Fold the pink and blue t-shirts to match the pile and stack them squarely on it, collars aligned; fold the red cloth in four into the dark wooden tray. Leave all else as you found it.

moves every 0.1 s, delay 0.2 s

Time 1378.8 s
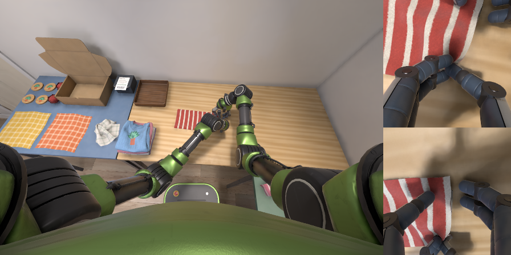C563 R545703375495600497599504487032t500475645i512523647m488524646e558645288 L537701353497593537600503501000t500506645i512499646m488498646e464650267 E500563

R500493493i500501500 L500497499503499500500
R498495490i500498499 L500498499504499500500
R497498490
R498501491 L499499499503500500500
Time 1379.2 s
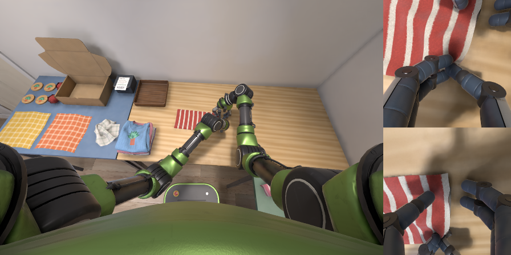C563 R546701374496600496599504487033t500475645i512527648m488524646e558645287 L537700353497592539600503501000t500506645i512499646m488498646e463650267 E500563

R498504494
R499505496i500499500
hold
R499502499
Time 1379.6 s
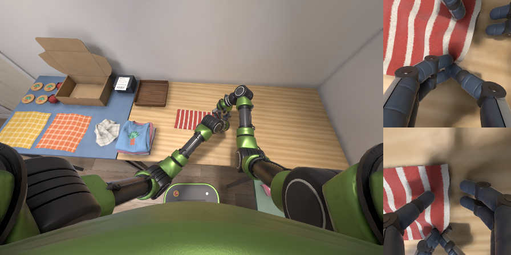C563 R545701371496600496599503487032t500475645i512525647m488524646e558646285 L537699353496591542600503502000t500506645i512499646m488498646e463651266 E500563

hold
hold
hold
hold
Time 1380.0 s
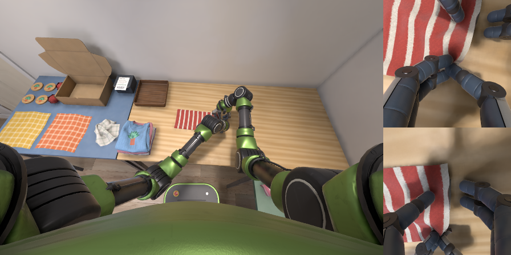C563 R545702371496600496599503487032t500475645i512524647m488524646e557646285 L537699353496591542600503502000t500506645i512499646m488498646e463651266 E500563

hold
R500501499
hold
R500502499
hold
R499502499
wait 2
R499502499
Ri500501501
R499502499500499500500
hold
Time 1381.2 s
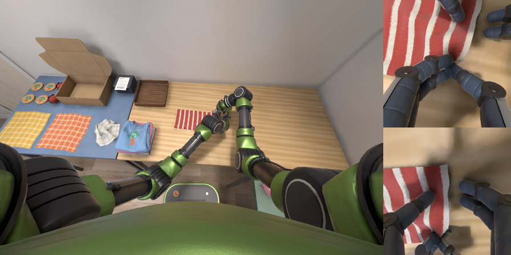C563 R545703371497600496599503487032t500475645i512523646m488524646e557646285 L537699353496591542600503502000t500506645i512499646m488498646e463651266 E500563

Ri500502501
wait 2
L500500499503500500500
L500500499506500500500
L500500498509500500500
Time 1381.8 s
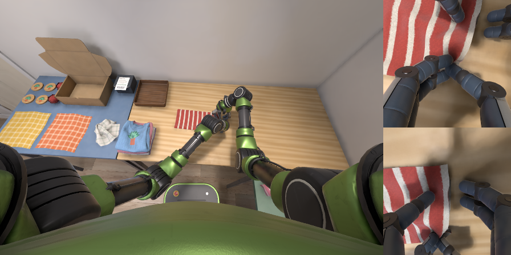C563 R545703372497600497599503488032t500475645i512524646m488524646e557646285 L537699353496591542600503502000t500506645i512499646m488498646e463651266 E500563

L500500498509501500500
L500499498507501500500
hold
hold
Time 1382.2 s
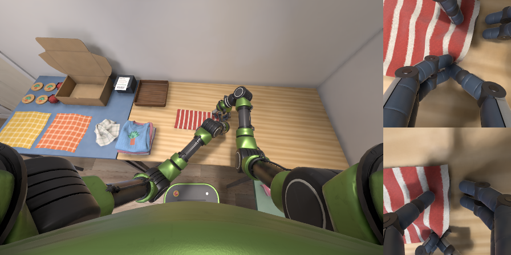C563 R545703372497600497599503488032t500475645i512524646m488524646e557646285 L537700353496587550600503502000t500506645i512499646m488498646e462651264 E500563

hold
Ri500502502
R499502499t500505500i500496501m500495500
R498502499
R497502499t500505500i500495500
R495502499t500505500i500494500m500495500
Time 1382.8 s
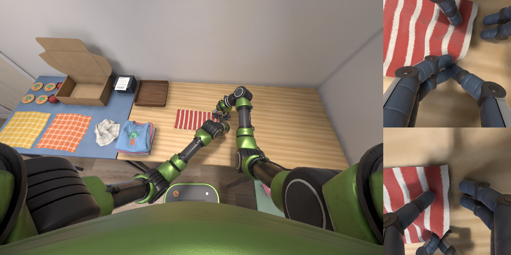C563 R545703372497600497599503488031t500476645i512523647m488523646e557646285 L538699353496586552600503501000t500506645i512499646m488498646e461652263 E500563

R495502499t500505500m500495500
R494502499t500505500i500495500m500495500
R495502499t500505500i500495500m500495500
R495502499t500505500i500495500m500495500
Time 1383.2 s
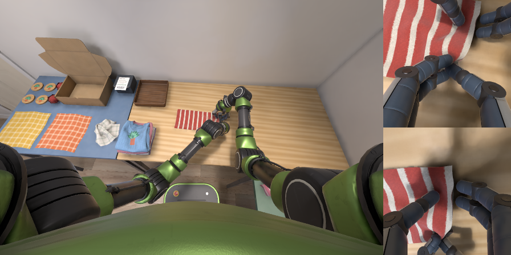C563 R545703372497600497599502488019t500482646i512520647m488517647e557646285 L538699353496586552600503501000t500506645i512499646m488498646e461652263 E500563

R495502499t500505500i500495500m500495500
R495502499t500505500i500495500m500495500
R495503499t500505500i500495500m500495500
R495503499t500505500i500495500m500495500
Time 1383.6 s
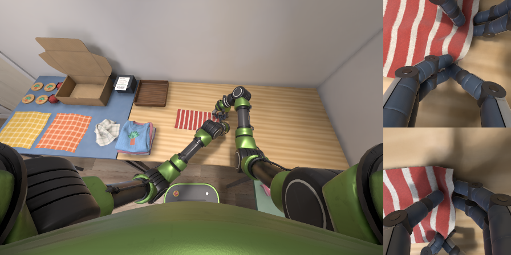C563 R543703372497600497599503488009t500488646i512515646m488512647e557646285 L538699353496586552600503501000t500506645i512499646m488498646e461652263 E500563

Rt500505500i500495500m500494500
Rt500505500i500495500m500494500
Rt500505500i500495500m500494499
Rt500500499i500495500m500493499
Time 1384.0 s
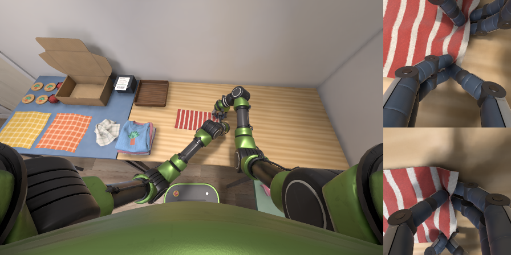C563 R542703372496600497599503488000t500493645i512510646m488507647e557646285 L538699353497586552600503501000t500506645i512499646m488498646e461652263 E500563

Rt500500499i500494499
Ri500493499m500497498
R498503498i500494499
Rt500501500i500494500
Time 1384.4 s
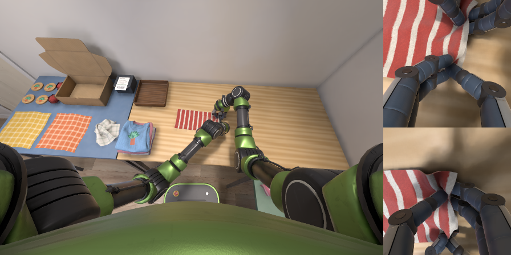C563 R542703372497600497599503488000t500492646i512507647m488505648e556646286 L538699353496586552600503501000t500506645i512499646m488498646e461652263 E500563

Rt500506498i500495498m500493498
Rt500517491i500487493m500485493
Rt500527484i500479488m500477488
Rt500530480i500476486m500475485
Ri500477487
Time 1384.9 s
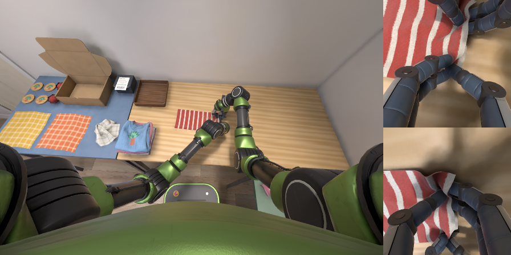C563 R542703372497600497599503488000t500492646i512505647m488504647e556646285 L538699353496586552600503501000t500506645i512499646m488498646e461652263 E500563

Rt500528482m500475486
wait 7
R498500499 L498498500500500499500
R497496499 L497496500
R494492499 L495492500499500499500
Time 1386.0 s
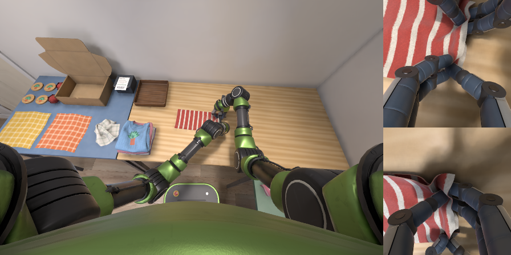C563 R542703372496600496599503488000t500494645i512505646m488504647e556646285 L538699353496586552600503501000t500506645i512499646m488498646e461652262 E500563

R492487499 L494489500498500499500
R491484500 L493487500498500499500
R491482500 L492486500498500498500
R491482500 L492486500498500498500
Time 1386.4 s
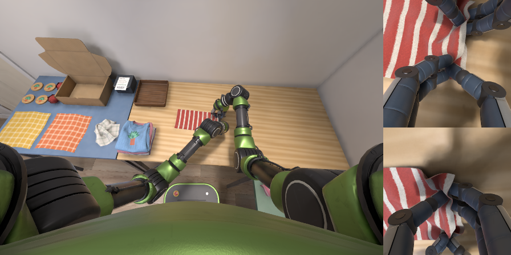C563 R540700372497600496599503488000t500494645i512504646m488503647e556646285 L536697353498586550600502501000t500506645i512499646m488498646e460652262 E500563

R491483500 L492486500498501498500
R492485501 L493488500498501499500
R494488500 L495491500
R496492500 L497494500499500500500
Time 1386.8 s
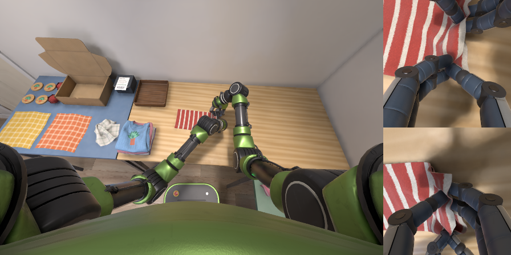C563 R538695372497600496599503488000t500494645i512504646m488503647e555646286 L534693353500588548600500501000t500506645i512499646m488498646e459652262 E500563

hold
L499498499
hold
hold
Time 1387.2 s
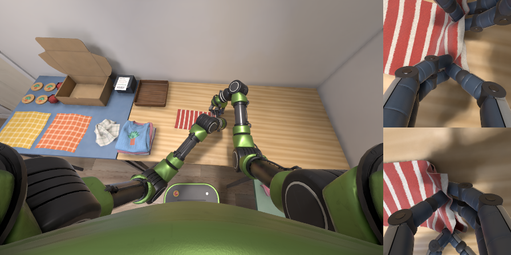C563 R537693372497600496599503488000t500494645i512504646m488503647e555646286 L533691353500588547600500500000t500506645i512499646m488498646e459652262 E500563

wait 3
R496495499 L496496499
R493490500500501499500 L493492500
R486484501 L487486500500501500500
R481480502500500498500 L483482501500502501500
R477478502500500498500 L479480501
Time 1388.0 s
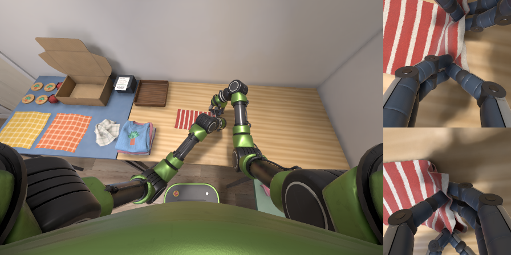C563 R536692372497600496599503488000t500494645i512504646m488503647e554646286 L532690353500588547600500500000t500506645i512499646m488498646e458652262 E500563

R476479503500500498500 L476481502500502501500
R474481503 L475483502
R474485503500500499500 L474486502500501501500
R472487502500500499500 L472488502
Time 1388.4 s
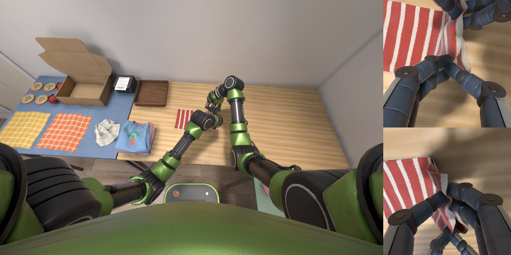C563 R530685373499600496599501488000t500494645i512504646m488503647e552645288 L526685354500588547600500499000t500506645i512499646m488498646e456653261 E500563

R471489502 L471489502
R469490503 L469491503
R468492503 L469492503
R468495503 L469495503
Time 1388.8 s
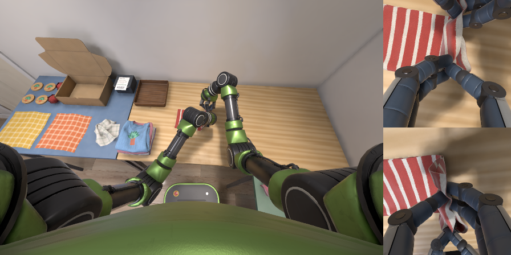C563 R521681374500600496599499487000t500494645i512504646m488503647e549643290 L518681355500588547600501498000t500506645i512499646m488498646e453653259 E500563

R468497503 L469497503
R469499503 L468500503
R469502503 L468502503
R469505503 L469505502
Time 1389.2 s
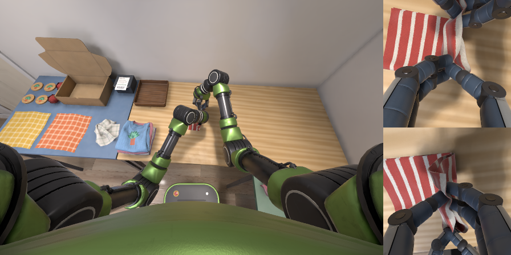C563 R511679376500600496599499487000t500494645i512504646m488503647e545642293 L508679356500588547600501498000t500506645i512499646m488498646e451654257 E500563

R469507503 L469508502
R470509503 L470509502
R472510502 L471511502
R473512502 L473512502
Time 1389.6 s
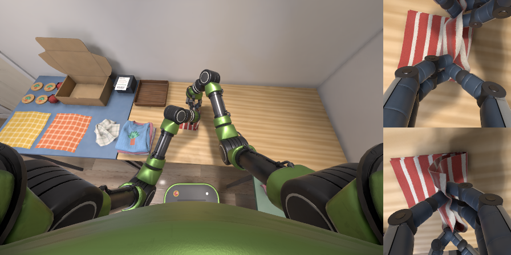C563 R501681377500600496599499487000t500494645i512504646m488503647e541640295 L498680357500588547600501498000t500506645i512499646m488498646e448654255 E500563

R474514502 L474515502
R475518502 L476518502
R477520502 L477520502
R481518502 L481519501
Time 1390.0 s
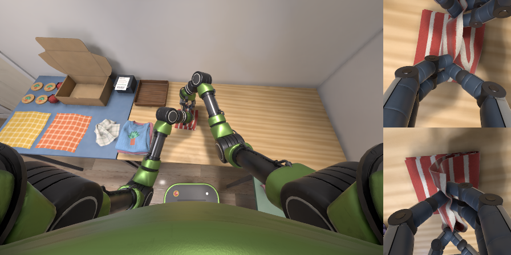C563 R492685378500600496599499487000t500494645i512504646m488503647e537638296 L489684358500588547600501498000t500506645i512499646m488498646e446655252 E500563

R486515501 L486515501
R492509500 L491510500
L496504499
hold
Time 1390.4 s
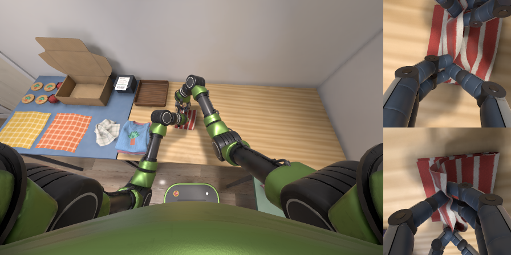C563 R486691379500600496599499487000t500494645i512504646m488503647e534636298 L482690359500588547600501498000t500506645i512499646m488498646e445655250 E500563

hold
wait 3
R501499499 L502499499
hold
hold
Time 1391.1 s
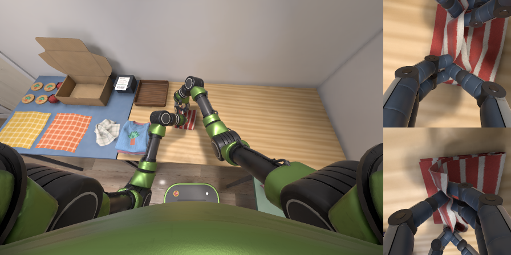C563 R485692379500600496599499487000t500494645i512504646m488503647e534636298 L481692359500588547600501498000t500506645i512499646m488498646e445655249 E500563

R501500500
hold
hold
hold
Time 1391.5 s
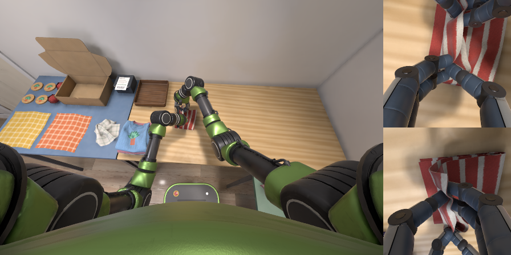C563 R485692379500600496599499487000t500494645i512504646m488503647e534636298 L482691359500588547600501498000t500506645i512499646m488498646e445655250 E500563

R504493498 L504494499
R509488497 L509488498500501500500
R517480496501500500500 L517481497
R523476495 L523476496
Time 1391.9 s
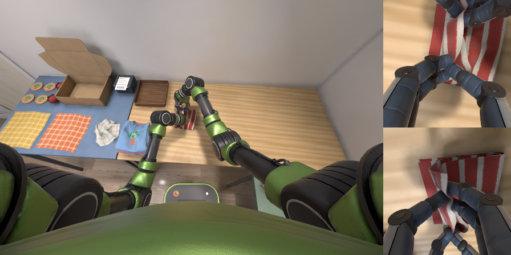C563 R485691379500600496599499488000t500494645i512504646m488503647e534636298 L482691359500588547600501498000t500506645i512499646m488498646e445655250 E500563

R528474494 L528475495
R531476494 L530476495
R532480494 L532480495
R534484494 L534483495
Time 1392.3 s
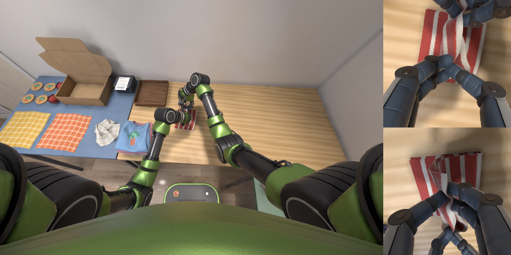C563 R492684378500600497599500488000t500494645i512504646m488503647e537638296 L489684358500588547600501497000t500506645i512499646m488498646e446655252 E500563

R535486494 L536486495500501500500
R537489494 L537488494
R538491494 L538491494
R538494495 L539493494
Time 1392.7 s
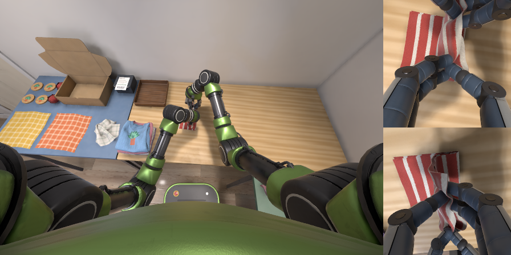C563 R503679376500600497599500487000t500494645i512504646m488503647e541641294 L500679357500588547600502497000t500506645i512499646m488498646e448654255 E500563

R538499494 L538498494
R537503495 L537503494
R536508495 L536509494
R535512495 L534513495
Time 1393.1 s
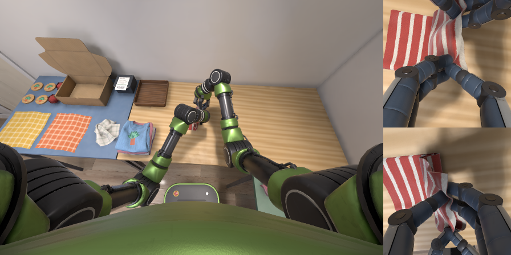C563 R515677375500600497599500487000t500494645i512504646m488503647e546642292 L512677355500588547600502496000t500506645i512499646m488498646e452654259 E500563

R530514495 L530513496
R523513496 L523513496
R514509497 L514508497
L507504498
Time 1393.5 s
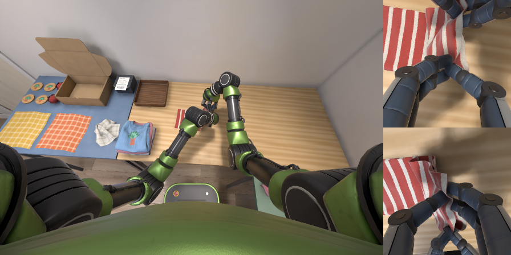C563 R526681373500600497599500487000t500494645i512504646m488503647e550644289 L523681354500588547600502496000t500506645i512499646m488498646e455653261 E500563

hold
hold
hold
hold
hold
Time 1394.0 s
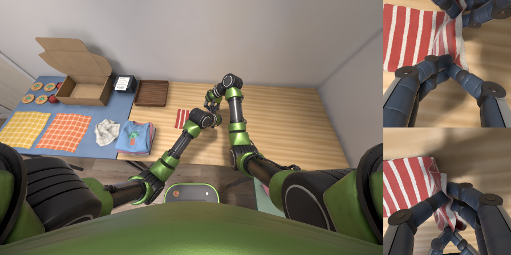C563 R529683373500600497599500487000t500494645i512504646m488503647e552645288 L526683354500588547600502496000t500506645i512499646m488498646e456653261 E500563

R499499499 L498499499
hold
hold
R499499499
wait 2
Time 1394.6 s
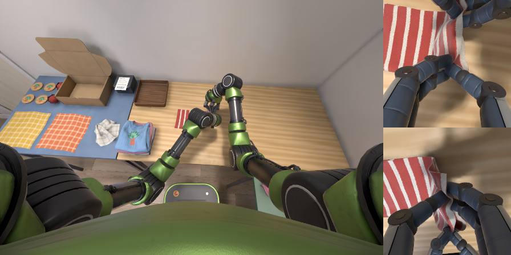C563 R528683373500600497599500487000t500494645i512504646m488503647e551645288 L525683354501588547600501496000t500506645i512499646m488498646e456653261 E500563

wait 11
R495498499 L496499500
R489498500 L490498500
R481497501 L483497501500499500500
R476497502 L477497502
R472497503 L474498502
R471498503 L472498503
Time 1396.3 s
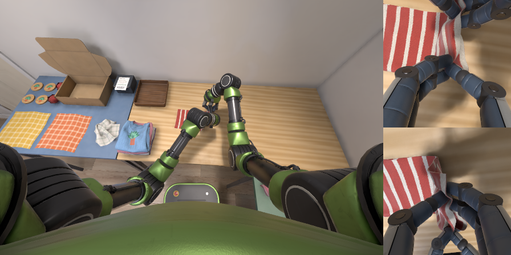C563 R526683373500600497599500488000t500494645i512504646m488503647e550644288 L523682354501588547600501496000t500506644i512499646m488498646e455653261 E500563

R471499503 L473499503
R472501503 L473501502
R472504503 L474504502
R472507502 L474508502
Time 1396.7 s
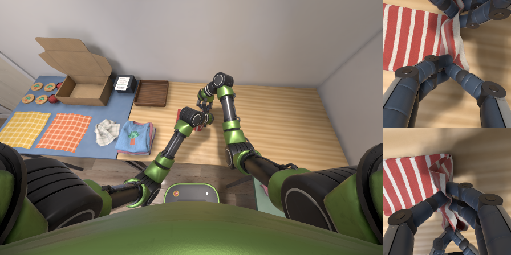C563 R517682374500600497599499488000t500494645i512504646m488503647e547643290 L515682355500588547600501497000t500506645i512499646m488498646e452653258 E500563

R472510502 L475511502
R473512502 L475513502
R474514502 L476514502
R475515502 L477514502
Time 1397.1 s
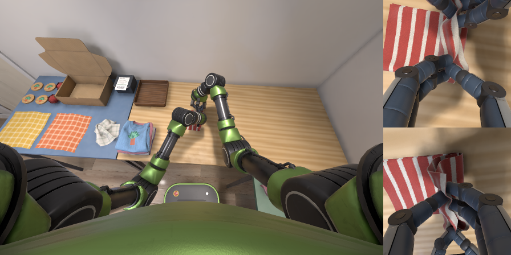C563 R508684376500600497599499488000t500494645i512504646m488503647e544642292 L506684356500588547600501497000t500506644i512499646m488498646e450654256 E500563

R476515502 L478515502
R477516502 L479517501
R477517502 L479518501
R477518502 L479518501
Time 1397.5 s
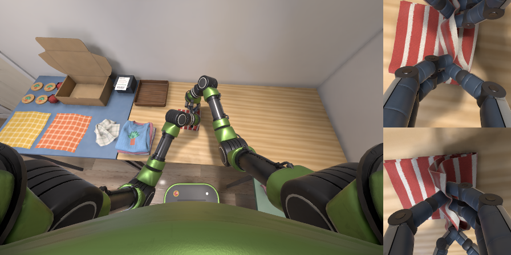C563 R500689376500600496599499488000t500494645i512504646m488503647e541641293 L499689357500588547600501497000t500506644i512499646m488498646e448654253 E500563

R478518502 L480518501
R478517501 L480518501
R481515501 L483515501
R485512501 L487512501
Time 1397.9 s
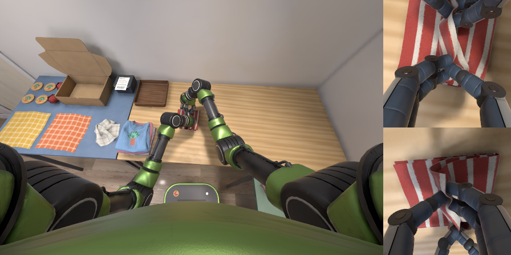C563 R492695377500600496599499488000t500494644i512504646m488503647e538639295 L492695358500588547600501497000t500506644i512499646m488498646e446655251 E500563

R491507500 L492507500
hold
hold
hold
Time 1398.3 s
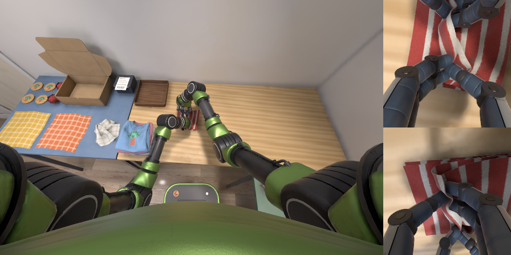C563 R487700378500600497599499488000t500494644i512504646m488503647e535637297 L487699358500588547600501497000t500506644i512499646m488498646e446655250 E500563

hold
hold
hold
R501500500 L501499499
L502499499
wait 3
